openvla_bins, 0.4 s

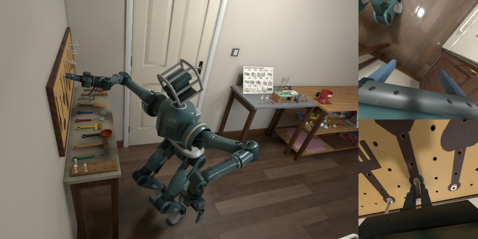R -622 -244 1208, -87 -15 -48, 32 56 -76, 12. L 46 431 1021, -16 83 54, 64 50 -58, 110. Base. Camera 961, 15 -83 -54

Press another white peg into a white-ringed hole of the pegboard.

126 128 127 128 128 128 0 128 128 128 128 128 128 255 128 128 128
